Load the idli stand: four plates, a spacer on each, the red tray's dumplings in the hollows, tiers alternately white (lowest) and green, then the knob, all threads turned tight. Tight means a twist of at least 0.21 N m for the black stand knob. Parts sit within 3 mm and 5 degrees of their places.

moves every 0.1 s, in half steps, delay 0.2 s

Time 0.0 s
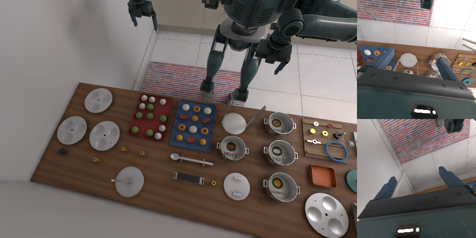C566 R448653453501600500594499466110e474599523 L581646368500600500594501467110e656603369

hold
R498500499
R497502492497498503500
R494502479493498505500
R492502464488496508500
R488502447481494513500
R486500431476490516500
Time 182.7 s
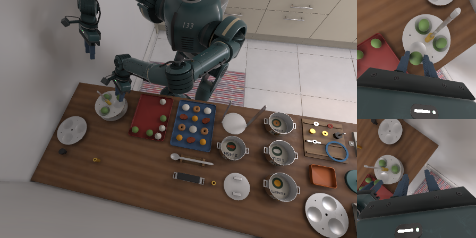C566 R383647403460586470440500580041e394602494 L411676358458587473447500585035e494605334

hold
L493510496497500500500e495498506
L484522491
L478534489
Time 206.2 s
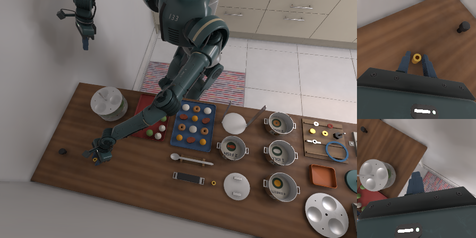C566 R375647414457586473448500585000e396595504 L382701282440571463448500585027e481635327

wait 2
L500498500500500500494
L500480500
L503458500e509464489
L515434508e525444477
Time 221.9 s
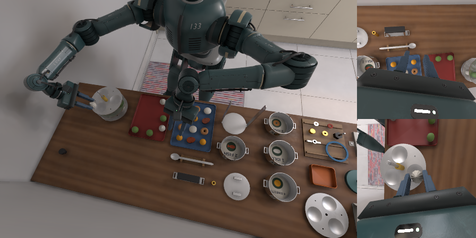C566 R388665344550587502504500400031e390622412 L488647301475586456413500549036e576596328

R506512505
R512524508e489506519
R515536510e487510524
R516542509
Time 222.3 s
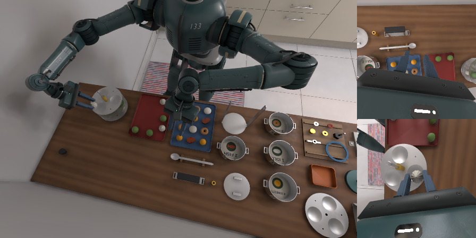C566 R388667345550587502504500400031e389623413 L488647301475586456413500549036e576596328

R512540508
R505526504500500500510
R500516500
hold
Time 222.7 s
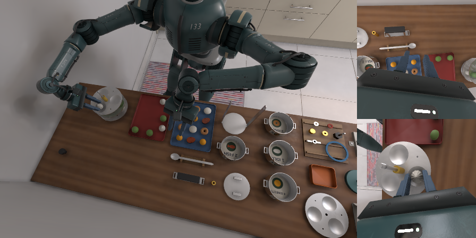C566 R391674346550587502504500400031e387626417 L488647301475586456413500549036e576596328

hold
R499496502
R499480502
R498462499
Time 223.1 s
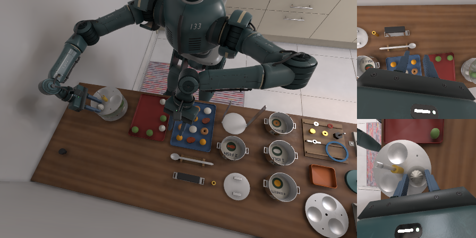C566 R391676346550587502504500400041e387627417 L488647301475586456413500549036e576596328

R497446492
R499446483
R532472470
R571504461
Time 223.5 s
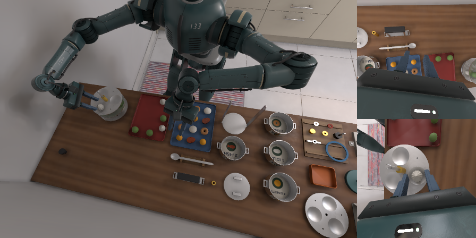C566 R390667345550587502503500400041e388624416 L488647301475586456413500549036e576596328

R595524464
R599528472
R598530488
R601530500e495510506
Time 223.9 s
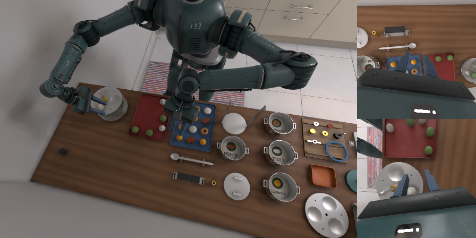C566 R405668338550587502504500400041e390623412 L488647301475586456413500549036e576596328

R600530510e493506508
R597532516
R598532525
R594530532
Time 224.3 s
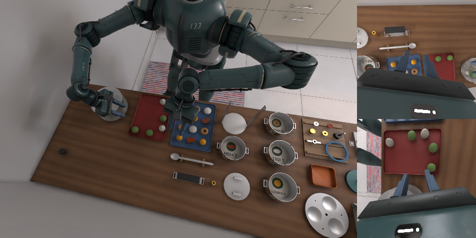C566 R427675339549587502504500400041e390626412 L488647301475586456413500549036e576596328

R592530541
R588532548
R583530557
R578528566
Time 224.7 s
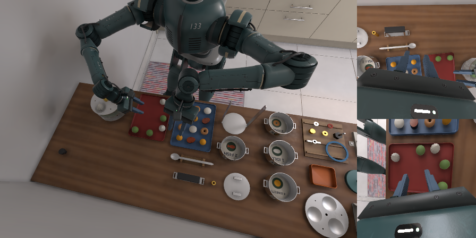C566 R446681346550587502504500400041e389629414 L488647301475586456413500549036e576596328

R567526569e491502516
R555522567
R539516553
R528512538
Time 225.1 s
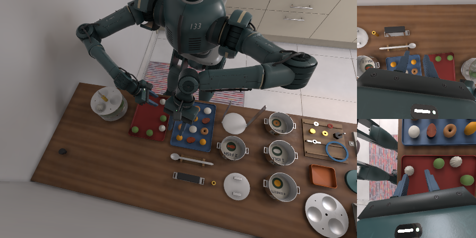C566 R462687360550587502504500400041e387631417 L488647301475586456413500549036e576596328

R514506518
hold
hold
hold
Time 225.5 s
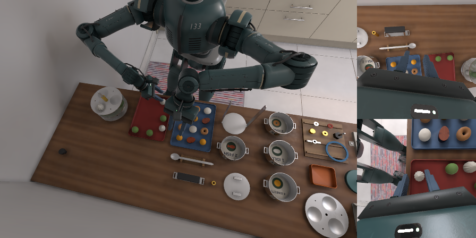C566 R467689366550587502504500400041e387631418 L488647301475586456413500549036e576596328

hold
R501512498
R503526497
R501540496
R501546496
R501542498
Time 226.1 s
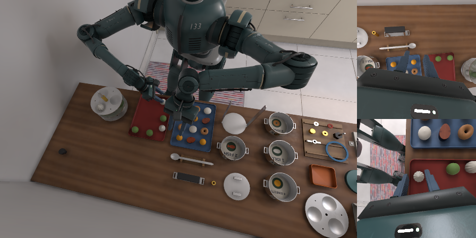C566 R467693366550587502504500400041e387632418 L488647301475586456413500549036e576596328

R500530500
R500516500
hold
R500500500
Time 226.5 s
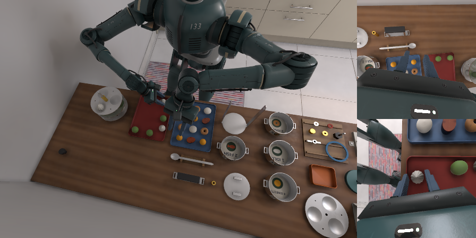C566 R467700365550587502504500400041e388637417 L488647301475586456413500549036e576596328

R499500502500498500490
hold
hold
R500500500500500500496
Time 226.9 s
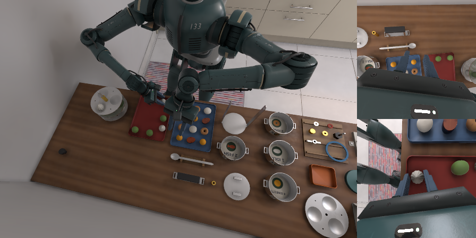C566 R467701366550587502505500400034e388637417 L488647301475586456413500549036e576596328

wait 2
R500496500
R500480500
R498460499
R484440500
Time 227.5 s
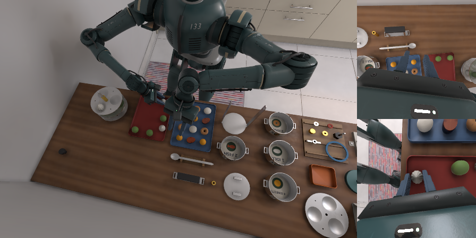C566 R467701366550587502505500400031e388637417 L488647301475586456413500549036e576596328

R464428498e483460525
R438440501e477468544
R414454507500502500500e473476561
R412460524501504498500e472482574
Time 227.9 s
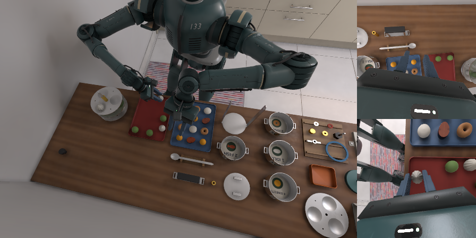C566 R464689365550587502504500400030e386631420 L488647301475586456413500549036e576596328

R419450541501504498500e473478583
R430440553500504500500
R434442560500506500500
R428450554500508500500
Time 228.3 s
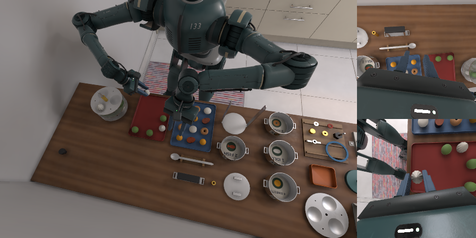C566 R446679370551586501502500400030e381627435 L488647301475586456413500549036e576596328

R417460547502510501500
R407474530502512501500
R399484518500512500500
R395494504500512500500
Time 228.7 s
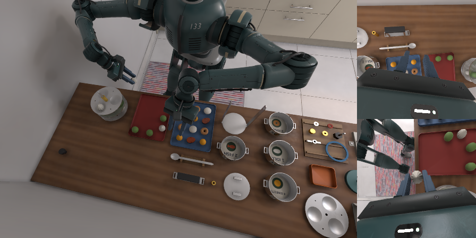C566 R431668381550586498496500400030e379624454 L488647301475586456413500549036e576596328

R394498490502512501500
R397498471502512501500e499494483
R405496457500510500500e498490463
R416494445500510500500
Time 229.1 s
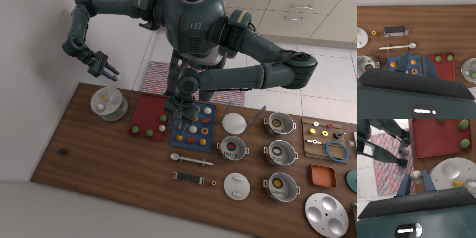C566 R409666383550586493487500401030e379624462 L488647301475586456413500549036e576596328

R428496440502508501500
R449496450500506503500
R468498464499504502500
R485500481
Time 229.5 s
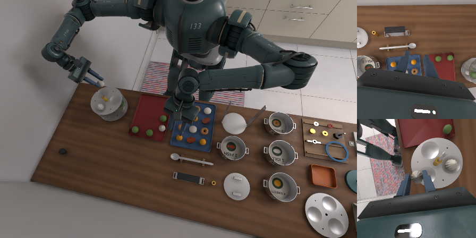C566 R391665372550586490480500402030e379623452 L488647301475586456413500549036e576596328

hold
hold
hold
hold
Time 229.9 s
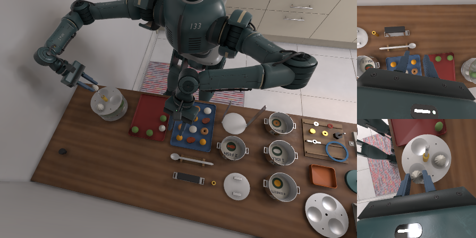C566 R386665368549586489479500402030e379623447 L488647301475586456413500549036e576596328

R508512497
R517526496502502501500
R522540496
R520544496
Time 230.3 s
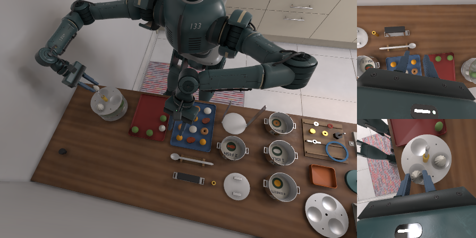C566 R388666367549586489478500402030e379623447 L488647301475586456413500549036e576596328

R513540498
R506530500500500500511
R500516500
hold
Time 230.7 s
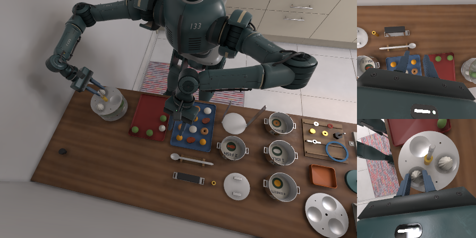C566 R391675367549587489478500403032e379626447 L488647301475586456413500549036e576596328

R500500500
R500496500
R500478500
R499458502500502500500
R500444516500506500500
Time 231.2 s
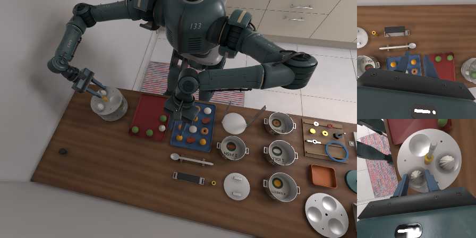C566 R391676367549587489478500403041e379626447 L488647301475586456413500549036e576596328

R504446532500510500500
R536468547500516500500
R573498553500520500500
R596514555500524500500
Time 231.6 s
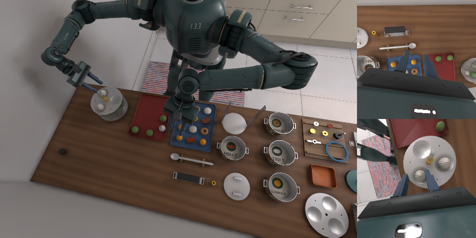C566 R391666370548587487474500404041e379624451 L488647301475586456413500549036e576596328

R600518553500526500500
R602522542500530497500
R604524527500534497500
R608526510501536498500e505498510
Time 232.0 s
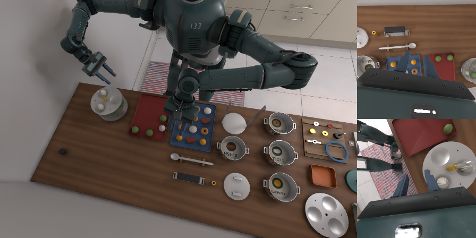C566 R409667381544587479458499409041e380625468 L488647301475586456413500549036e576596328

R609528491501540498500e494496476
R606530473501542498500e487498436
R601530461501544498500e485500399
R595530450501544498500e491500367
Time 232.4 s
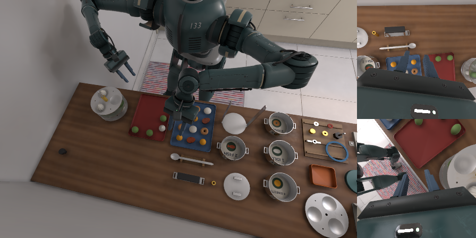C566 R431672384537587468436499424041e381625471 L488647301475586456413500549036e576595328

R590530440500544497500e503508348
R579528428500544497500e522514338
R568526416500544497500
R555524404498540499500
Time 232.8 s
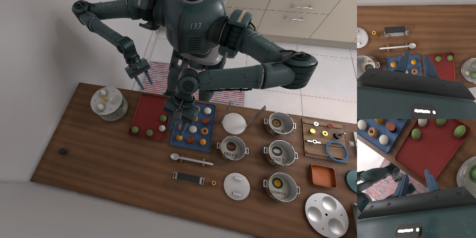C566 R451679374526587459415500447041e379625445 L488647301475586456413500549036e576596328

R541522395500536500500
R525520389500532500500
R515518388500528500500
R507516392500524500500e551506436
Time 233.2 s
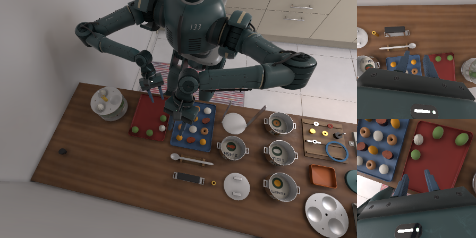C566 R463684354513587452404500473041e389630414 L488647301475586456413500549036e576596328

R505514398500524500500
R502512419500518500500
R499510446498512499500
R497504473498506499500
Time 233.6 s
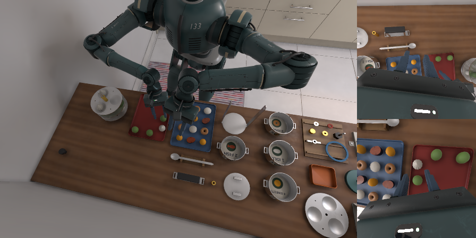C566 R466687332504587451400500491041e400632399 L488647301475586456413500549036e576596328

hold
hold
hold
hold
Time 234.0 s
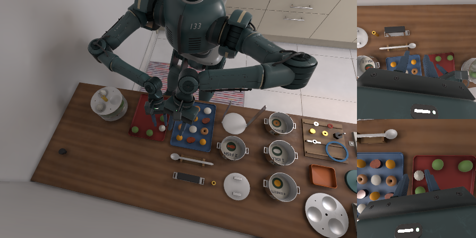C566 R467689324502587450400500496041e404633395 L488647301475586456413500549036e576596328

R497512497
R497528495
R498544493
R498550496
R498542499
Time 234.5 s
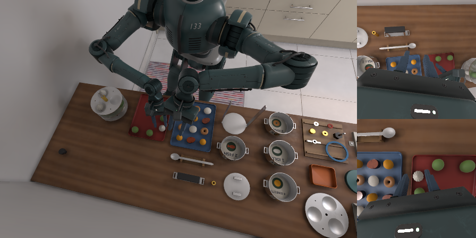C566 R466693324502587450400500496041e404635395 L488647301475586456413500549036e576596328

R500530500500500500490
R500516500
hold
R500502500500500500497
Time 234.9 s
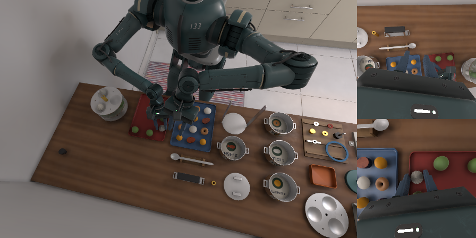C566 R466700323502587450400500496034e405640396 L488647301475586456413500549036e576596328

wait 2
R500500500
R500482500
R499460502500502500500
R485436508500508500500e485456505
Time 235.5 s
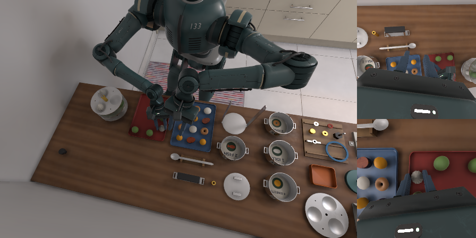C566 R466700323502587450400500496031e405640396 L488647301475586456413500549036e576596328

R466424521500518500500e478452513
R439432537500532500500
R420452549500544500500
R407460554500550500500
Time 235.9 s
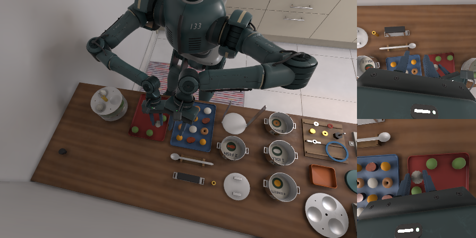C566 R461687326497587450400500506031e402633397 L488647301475586456413500549036e576596328

R406464559502550501500
R406464559502550501500e459474552
R405462560501552498500
R408462560501552498500
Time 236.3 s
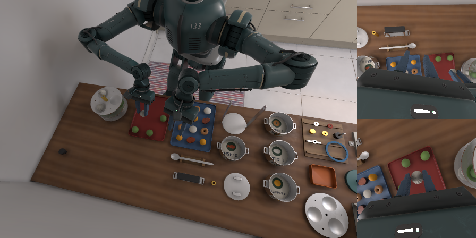C566 R442678338480587454408500540031e393628407 L488647301475586456413500549036e576596328

R408464560500550500500
R412464558502548501500
R418466554502546501500
R436474542502536501500
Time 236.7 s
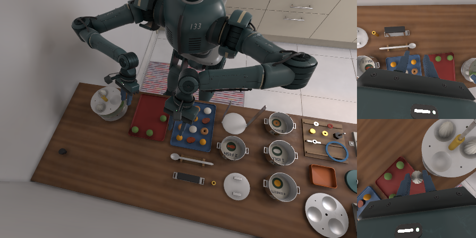C566 R423670351465587464428501570031e386624419 L488647301475586456413500549036e576596328

R458484527500524500500
R480492514500512500500
hold
hold
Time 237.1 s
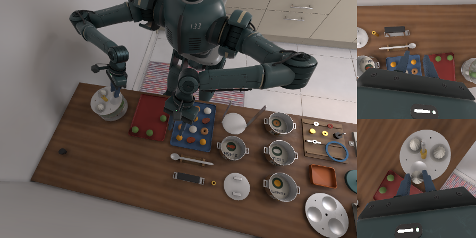C566 R411665359458587473446501584031e383622428 L488647301475586456413500549036e576596328

hold
hold
R491512495e500496503
R482524490
R478534486
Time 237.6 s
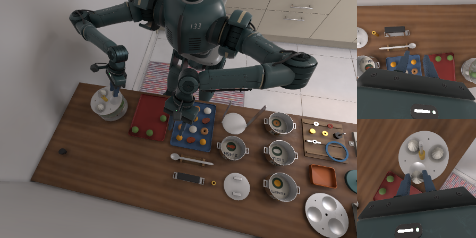C566 R411665359458586473447500585031e382622429 L488647301475586456413500549036e576596328

R481540486
R487538491
R494530498500500500511
R500516500
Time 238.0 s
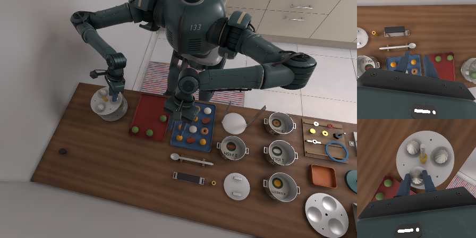C566 R407673356458587473447500585031e382624429 L488647301475586456413500549036e576597328

hold
R500500500
R500496500 L500502500500500500464
R500482500 L503514497500496500500
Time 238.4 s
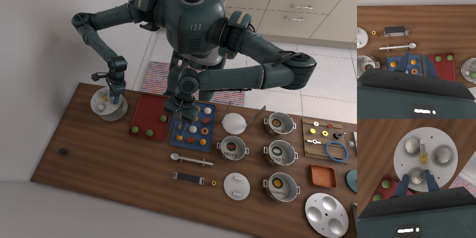C566 R406676356458587473447500585042e382626429 L488647301475586456413500549036e576597328

R504462501 L507532492500490500500
R524448500501494498500 L510554485500482500500e491510489
R542448492501488498460 L513568482500476500500e485514487
R551478460500478500460 L513574482500474500500e483520485
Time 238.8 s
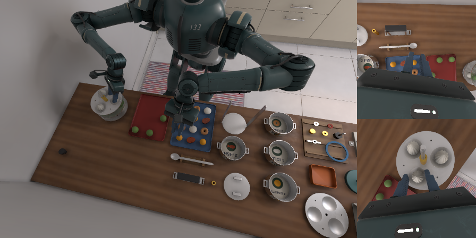C566 R407671356458587473447500585042e382625429 L488652300477586455411500545012e576598328

R549516426502468501462 L513572482500476500500e484522488
R548536406500460500500 L510554485500482500500e487520491
R546540408500460500500 L508534491500488500500e492514493
R545538412499462502500 L503516497
